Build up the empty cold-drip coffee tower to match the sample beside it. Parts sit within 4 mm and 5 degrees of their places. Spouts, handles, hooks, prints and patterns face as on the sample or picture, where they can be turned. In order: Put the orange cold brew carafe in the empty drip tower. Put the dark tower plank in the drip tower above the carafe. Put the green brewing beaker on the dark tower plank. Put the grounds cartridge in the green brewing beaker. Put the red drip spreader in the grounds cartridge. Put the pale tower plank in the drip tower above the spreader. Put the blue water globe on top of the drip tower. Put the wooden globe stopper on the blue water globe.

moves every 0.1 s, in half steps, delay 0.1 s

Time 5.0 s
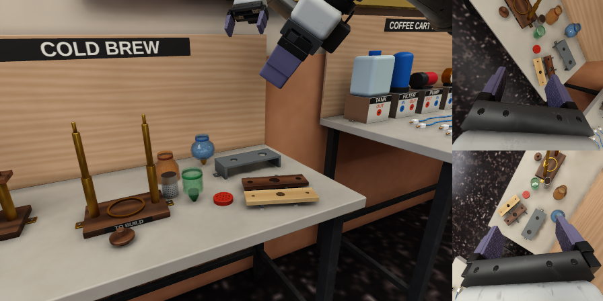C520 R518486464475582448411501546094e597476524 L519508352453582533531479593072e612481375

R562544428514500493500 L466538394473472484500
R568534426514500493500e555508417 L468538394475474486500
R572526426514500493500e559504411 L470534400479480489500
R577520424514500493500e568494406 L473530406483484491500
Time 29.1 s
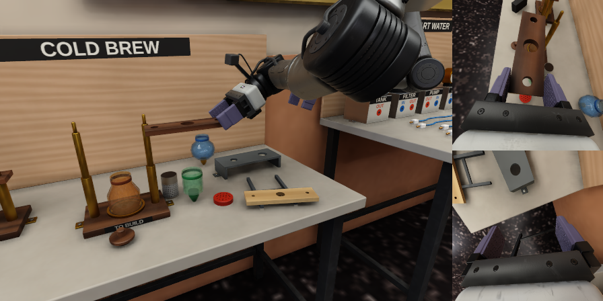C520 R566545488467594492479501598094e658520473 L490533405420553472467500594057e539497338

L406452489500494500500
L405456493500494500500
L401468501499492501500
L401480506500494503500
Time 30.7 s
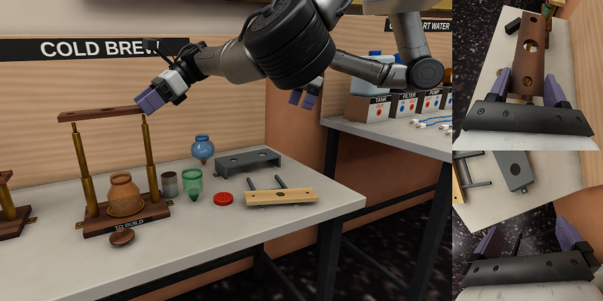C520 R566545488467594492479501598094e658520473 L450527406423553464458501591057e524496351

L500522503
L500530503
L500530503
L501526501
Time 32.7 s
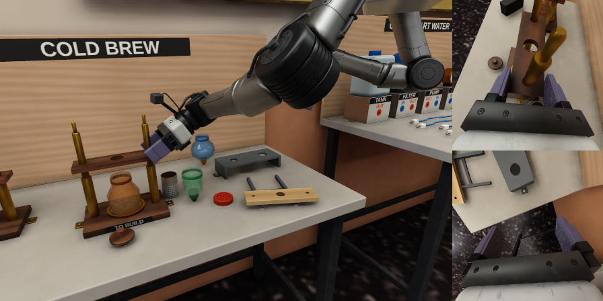C520 R566545488467594492479501598094e658520473 L450558407422553465459500591057e529505359

L500522500
L500514500
hold
hold
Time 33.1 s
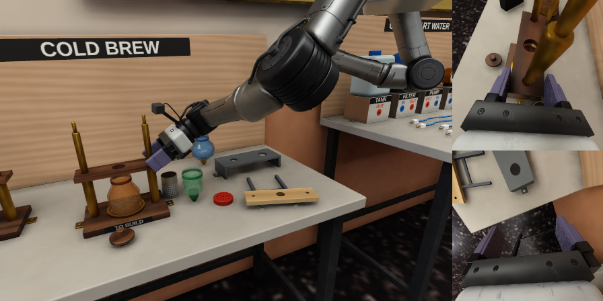C520 R566545488467594492479501598094e658520473 L449562407422553465459500591057e530507362

L500502500500500500520
hold
hold
hold
hold
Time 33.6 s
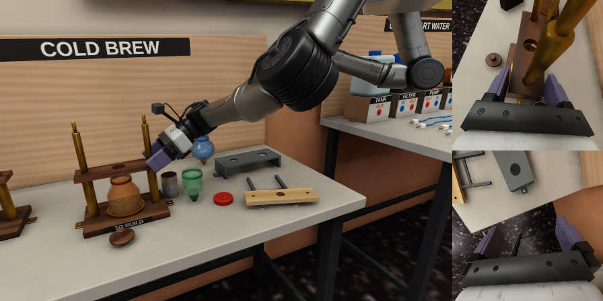C520 R566545488467594492479501598094e658520473 L450562407422553465459500591067e530507362

hold
hold
hold
L510490504504502493500
L523480511507504484500
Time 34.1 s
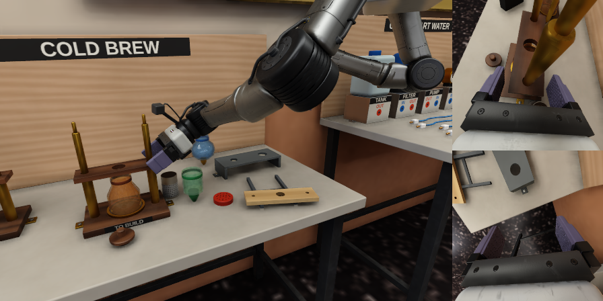C520 R566545488467594492479501598094e658520473 L450562407423553466459500591077e530507362

L546476518509506473500
L569480526511508461500
L587488527517510453500
L594498522518512448500
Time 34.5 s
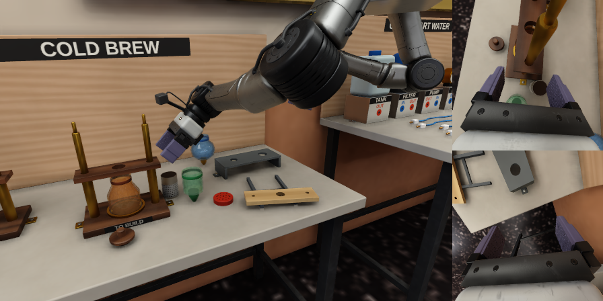C520 R566545488467594492479501598094e658520473 L464557412438575476465501594077e531503354

L588518517517512450500
L571536512515510457500
L541542508512506470500
L514534502506504481500
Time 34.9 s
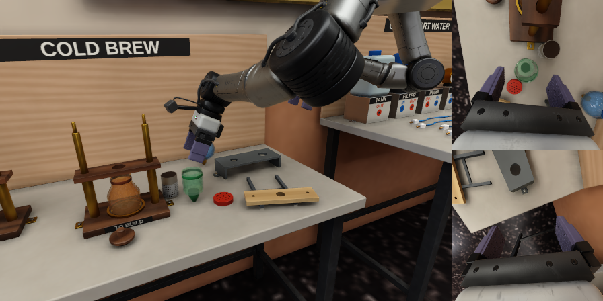C520 R566545488467594492479501598094e658520473 L479563415463592489472500596077e534503350

L501518501504502490500
L500506500
hold
hold
hold
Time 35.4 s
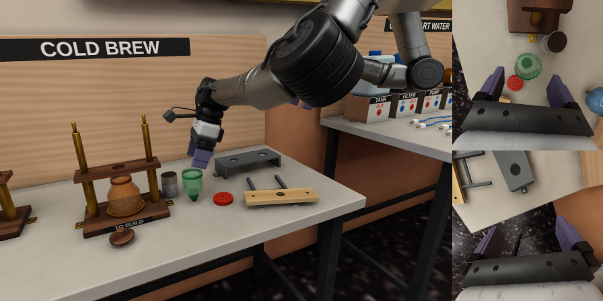C520 R566545488467594492479501598094e658520473 L479566415467594491473500596077e534503350

L496516499
L490532499
L486544498
L483546495
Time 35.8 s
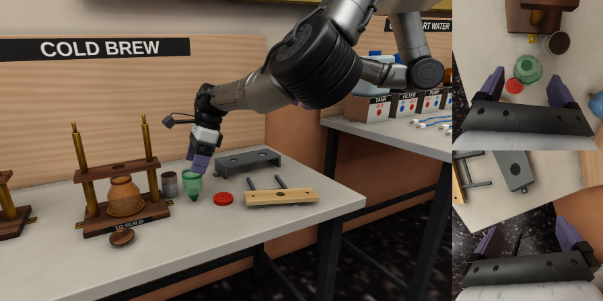C520 R566545488467594492479501598094e658520473 L477572415467594491473500596077e534504352

L486542495
L489532498
L494518497
hold
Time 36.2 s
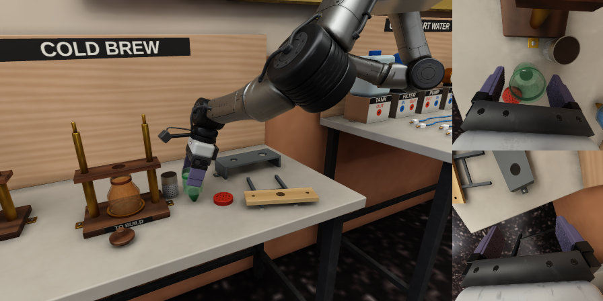C520 R566545488467594492479501598094e658520473 L475578414467594491473500596077e534506355

hold
hold
L500500500500500500468
hold
L500500500
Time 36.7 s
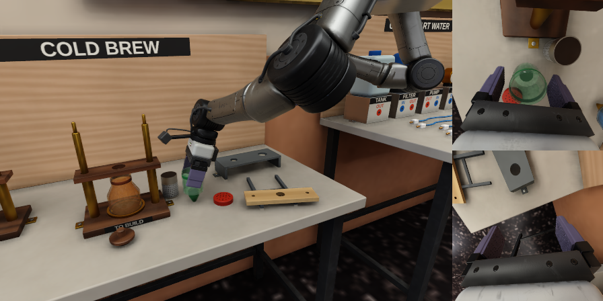C520 R566545488467594492479501598094e658520473 L475579414467594491473500596072e534506355

hold
hold
hold
hold
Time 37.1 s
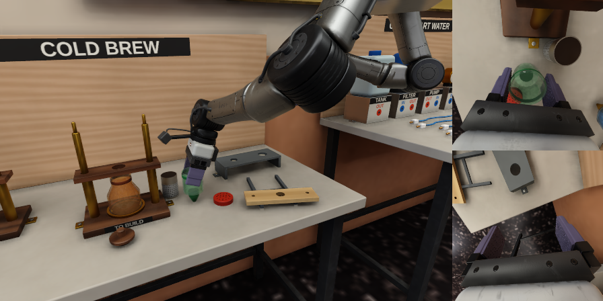C520 R566545488467594492479501598094e658520473 L475579414467594491473500596055e534506355

hold
L500484500
L500468497500502500500
L499448483500504500500
L499432466500508500500
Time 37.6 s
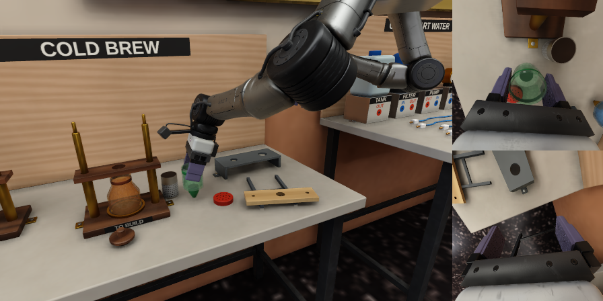C520 R566545488467594492479501598094e658520473 L475572413467594491475500597055e533503351

L491424445500510500500
L481426433500512500500
L466430430500512500500
L451434435500514500500
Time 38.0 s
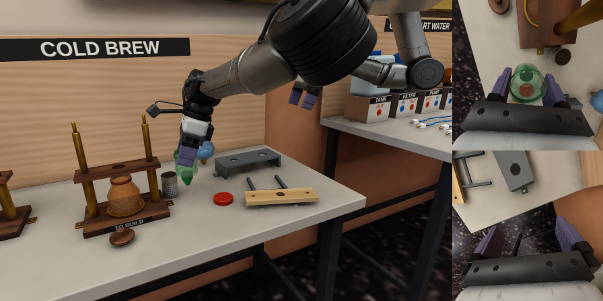C520 R566545488467594492479501598094e658520473 L472558401466594494482500598055e532494340

L436438446500514500500
L423442456500514500500
L415446470500514500500
L410450488500514500500
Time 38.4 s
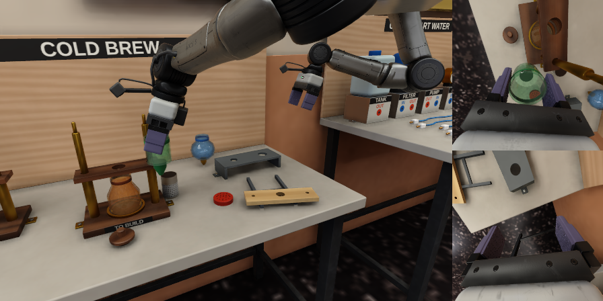C520 R566545487467594492479501598094e658520473 L455544390466594498494500600055e525480333

L407460509500514500500e460506542
L408470529500514500500
L425490545500514500500
L444510552499514501500
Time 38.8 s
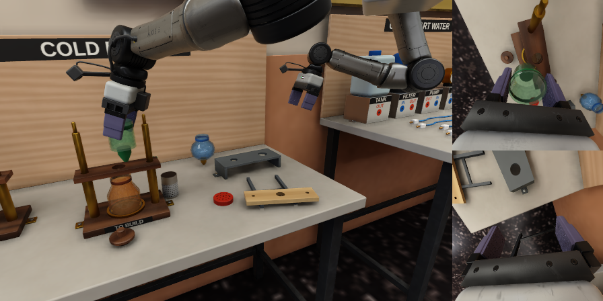C520 R566545488467594492479501598094e658520473 L436538394466594502504500600055e516482344

L470524538499510501500
L489526520500506500500
L497518506
hold
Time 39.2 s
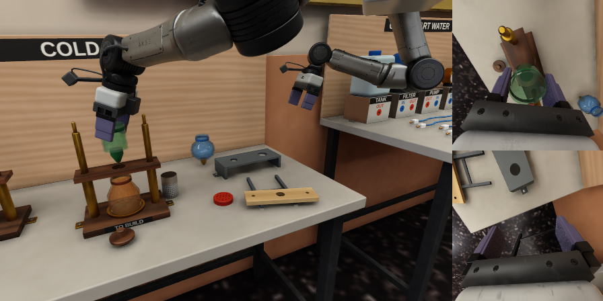C520 R566545488467594492479501598094e658520473 L432542400466594503510500600055e513484351

hold
hold
hold
L500510500
L499518499
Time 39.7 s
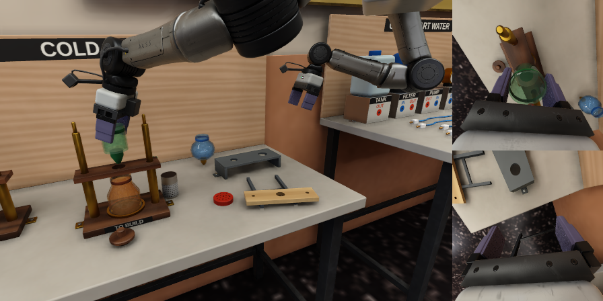C520 R566545488467594492479501598094e658520473 L432542400466594503510500600055e513485352

L499522499
L500522500
L499524501
L499524501
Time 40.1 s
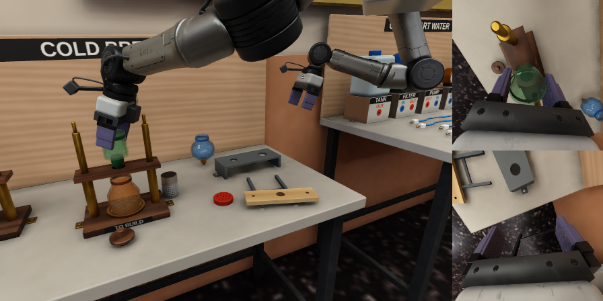C520 R566545488467594492479501598094e658520473 L432547400466594503510500600055e514486353

L500522500
L501520499
L500516500
L499512501
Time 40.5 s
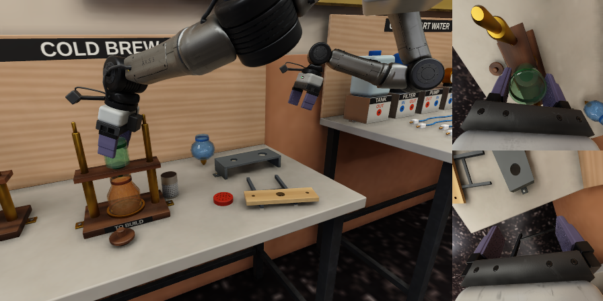C520 R566545488467594492479501598094e658520473 L432552400466594503510500600055e514488355

L500506500
hold
hold
L501502499500500500515
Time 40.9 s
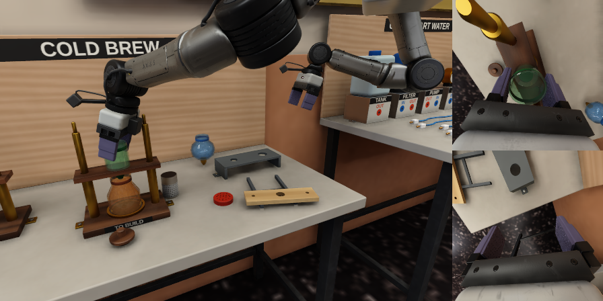C520 R566545488467594492479501598094e658520473 L432553400466594503510500600055e514488355

hold
hold
hold
hold
hold
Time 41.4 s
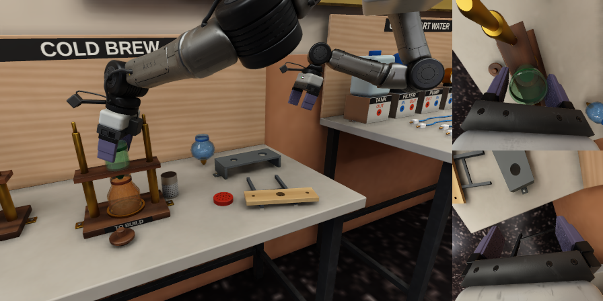C520 R566545488467594492479501598094e658520473 L432553399466594503510500600068e514489355

hold
hold
L503484500
L507466501500498500500
L513440501500496500500
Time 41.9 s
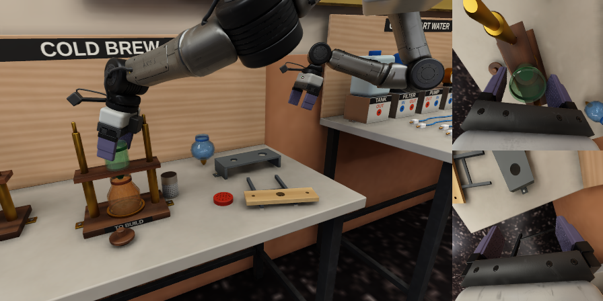C520 R566545488467594492479501598094e658520473 L433550400466594503509500600070e514487354

L520420505499492501500
L536410511499490501500
L553418522500488500500
L572450534500486500500
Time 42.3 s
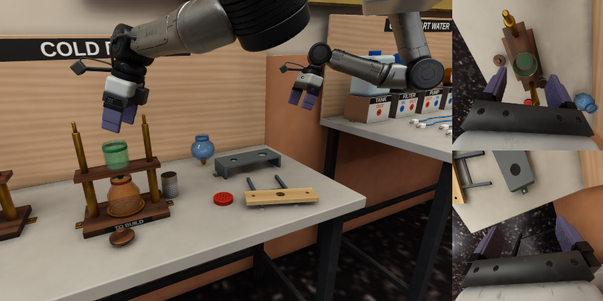C520 R566545488467594492479501598094e658520473 L438534401465594500504501600070e515483348

L585488547500484503500
L584528554500482503500
L574556555499484501500e522552526
L558576552500484500500
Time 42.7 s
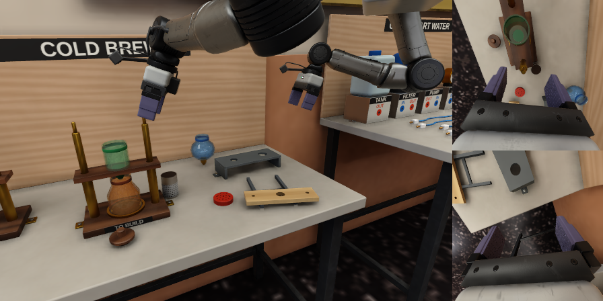C520 R566545487467594492479501598094e658521473 L457536413463593495490501599070e519488347

L543588548501484501500
L523596540500486503500
L505600532500486503500
L489596523500488503500
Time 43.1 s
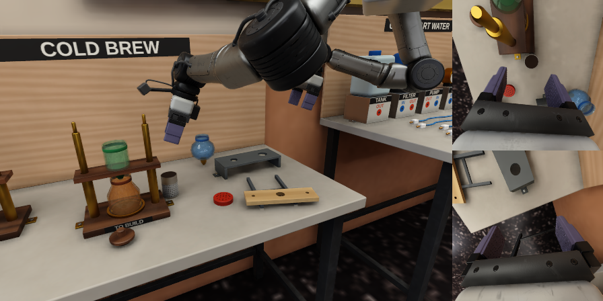C520 R566545488467594492479501598094e658521473 L463553421463592492480500598070e522497354

L481586512499490501500
L480562504500494500500
L484536499
L490516496
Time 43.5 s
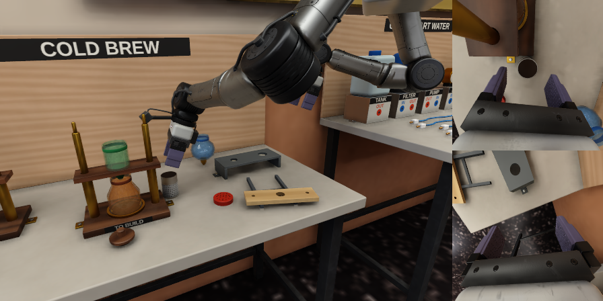C520 R566545488467594492479501598094e658521473 L459570423463592490474500597070e524504365

hold
hold
L500500500499498501500
hold
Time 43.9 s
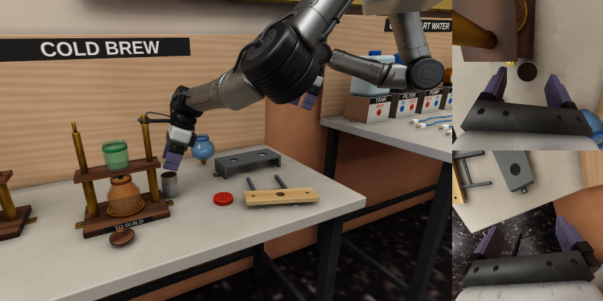C520 R566545488467594492479501598094e658521473 L459571423463592490474500597070e524504366

L501500501500500500500
hold
hold
L496510499
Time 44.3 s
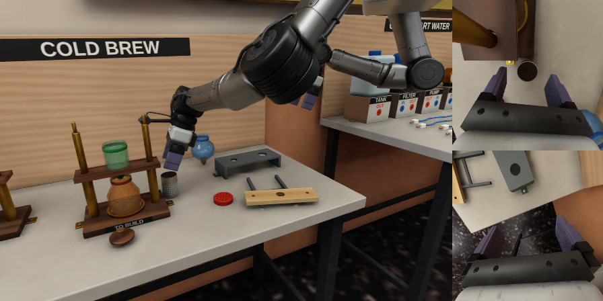C520 R566545488467594492479501598094e658521473 L459571423462592489474501596070e524504366

L493520499
L489530500
L487536499
L489532498
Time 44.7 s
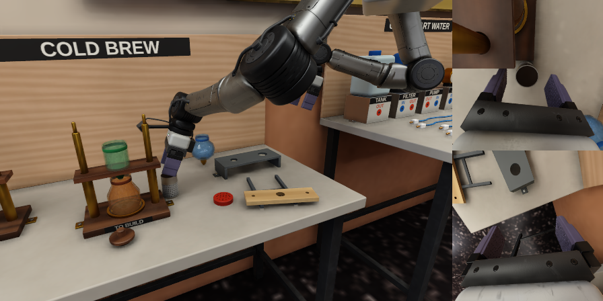C520 R566545488467594492479501598094e658521473 L456577423463592489474501596070e524505370

L491522497
L496510499
hold
hold
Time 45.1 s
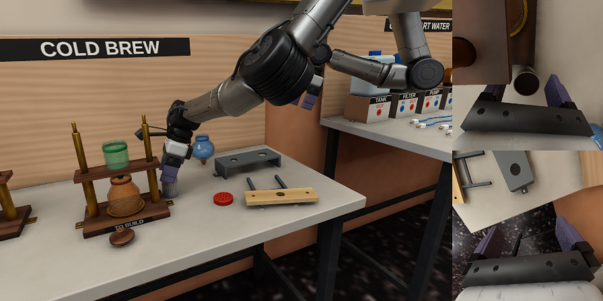C520 R566545488467594492479501598094e658521473 L455579423462592489474501596070e523506371

hold
L500500500500500500467
hold
hold
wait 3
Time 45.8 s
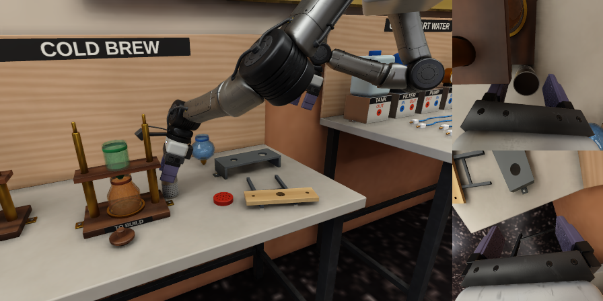C520 R566545488467594492479501598094e658521473 L455580423462592489474501596053e523506371

hold
hold
hold
hold
L500488500500500500490
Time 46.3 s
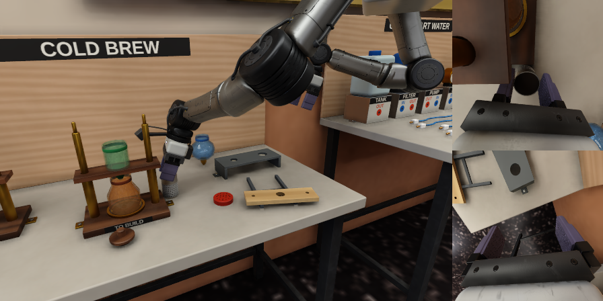C520 R566545488467594492479501598094e658521473 L455580423462592489474501596044e523506371

L502474504500502500500
L508474515500508500500
L512480531500512500500
L503474544500514500500
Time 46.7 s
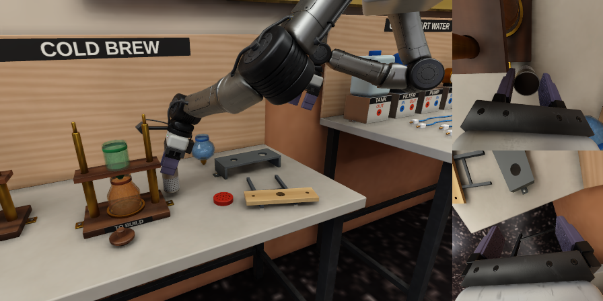C520 R566545487467594492479501598094e658521473 L457575426462592491479500598044e523505370

L485460546500516500500
L466436531500516500500
L455418513500514500500
L452410493500512500500
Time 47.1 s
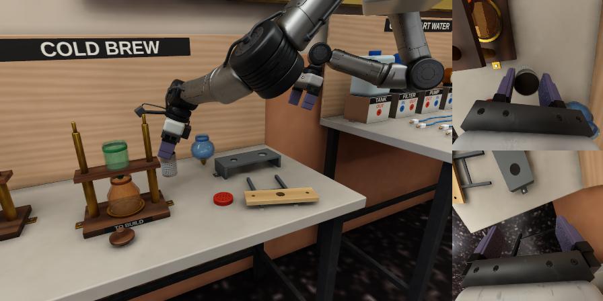C520 R566545488467594492479501598094e658521473 L451562433461592495490501599044e517500371

L454408485501510499500e474466478
L455410475501508499500
L458412469500508500500
L459414459499508501500
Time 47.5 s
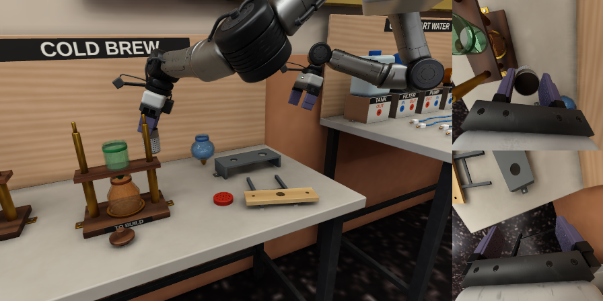C520 R566545488467594492479501598094e658521473 L442542428461592498497500600044e512492366

L462416453500508500500
L465422443500508500500
L468428435500508500500
L473444423500508500500
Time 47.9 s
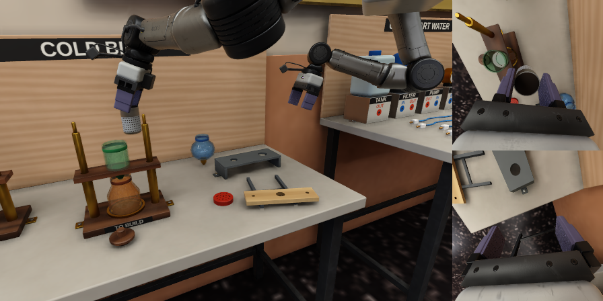C520 R566545488467594492479501598094e658521473 L435527418461592500502500600044e509485359

L480464419500508500500
L489500430500508500500
L495528449500508500500
L498538473
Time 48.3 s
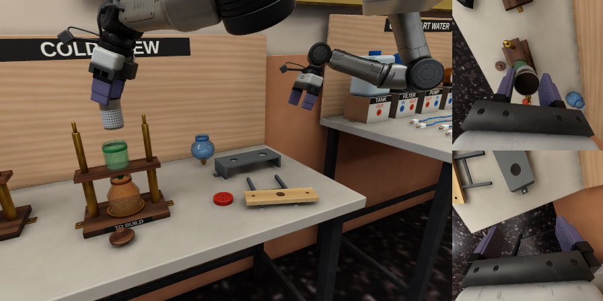C520 R566545487467594492479501598094e658521473 L431524401461592503509500600044e511478347

L500532489500502500500
L501518499
hold
hold
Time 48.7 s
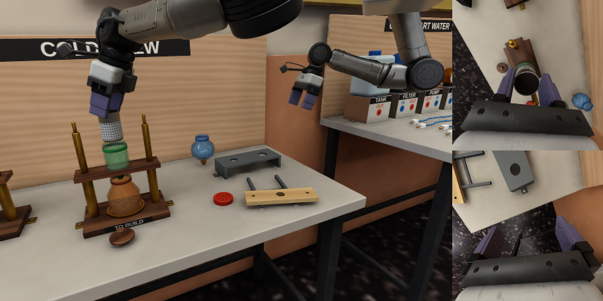C520 R566545488467594492479501598094e658521473 L431528400461592503510500600044e512479347

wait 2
L500506500
L500514500
L500516500
L500514500
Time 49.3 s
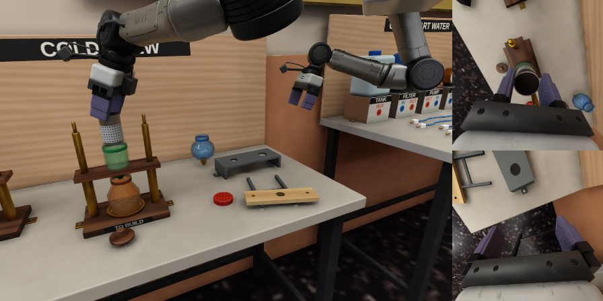C520 R566545488467594492479501598094e658521473 L431530400461592504510500600044e513479347

L500520500
L500528500
L500534500
L500538500
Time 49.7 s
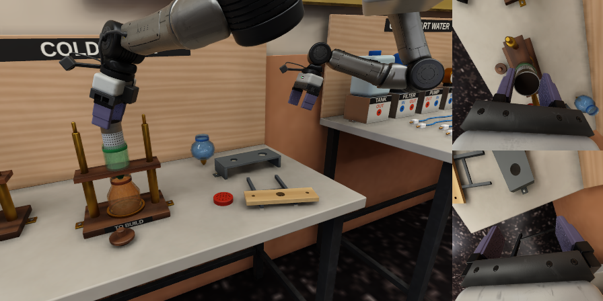C520 R566545488467594492479501598094e658521473 L431535400461592503510500600044e513481348

L500538500
L500534500
L500526500
L500518500
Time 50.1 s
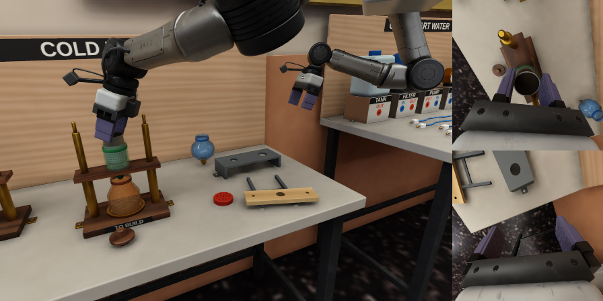C520 R566545488467594492479501598094e658521473 L431543400461592504510500600044e514485351

hold
hold
hold
L500500500500500500534
hold
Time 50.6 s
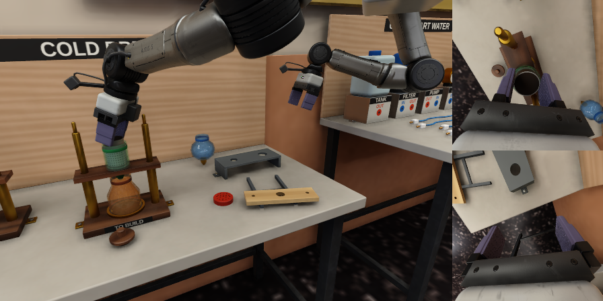C520 R566545488467594492479501598094e658521473 L431544400461592503510500600044e514485351

hold
hold
L500500500
hold
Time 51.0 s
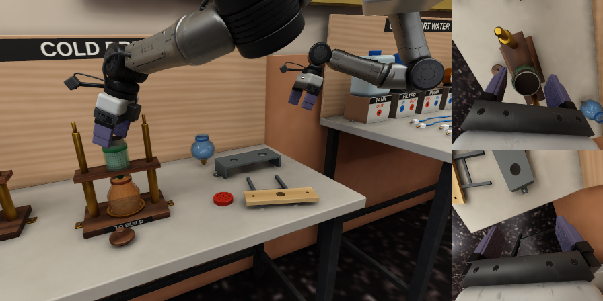C520 R566545488467594492479501598094e658521473 L431544400461592503510500600077e514485351

hold
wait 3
L506486500
L514468502
L529448507
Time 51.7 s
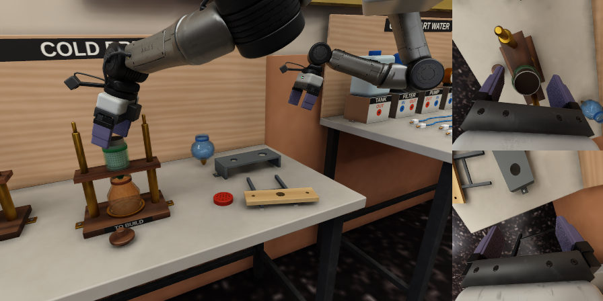C520 R566545488467594492479501598094e658521473 L432542400461592503510500600078e514484349

L544440517
L560462529
L575496537
L582538532e529526489
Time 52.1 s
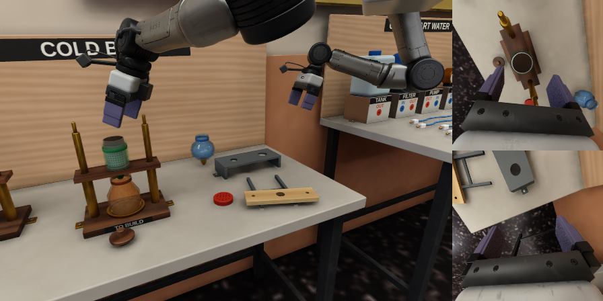C520 R565545487467594492479501598094e658521473 L440533403461592503510501600078e516481344

L581564521
L581578507500498500500
L581578499
L581576496
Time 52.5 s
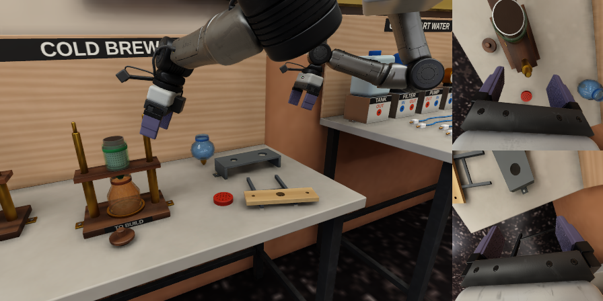C520 R566545488467594492479501598094e658521473 L460546408461592503509501600078e525488340

L582574497
L585574503
L587574507
L582572511
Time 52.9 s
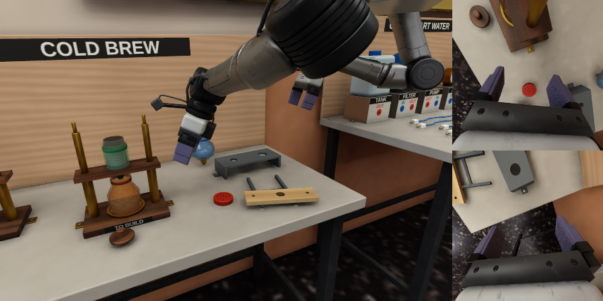C520 R566545488467594492479501598094e658521473 L478562408461592503509500600078e534494338

L580572514
L570572519500498500500
L560568521e540544524
L537552516e531534523
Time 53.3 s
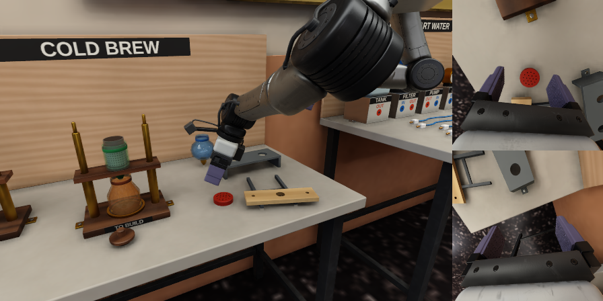C520 R566545487467594492479501598094e658521473 L494578411461592503508500600078e542503342

L517534508
L503516503
hold
hold
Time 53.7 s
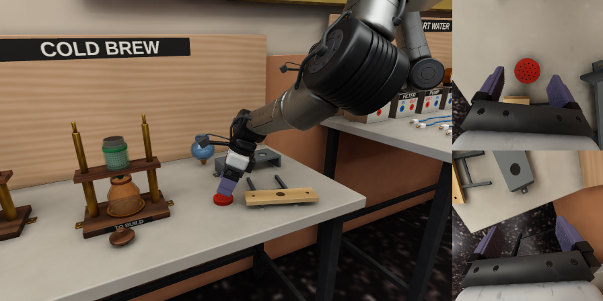C520 R566545488467594492479501598094e658520473 L498584413461592503508500600078e545505344

L500500500
hold
hold
L497510500
L493520502
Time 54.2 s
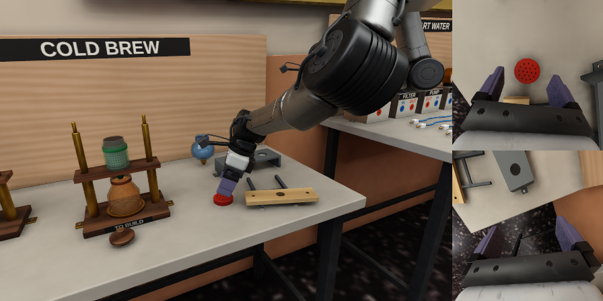C520 R566545488467594492479501598094e658520473 L498585413461592503508500600078e545505344

L489530503
L485536502
L486532500
L490522502
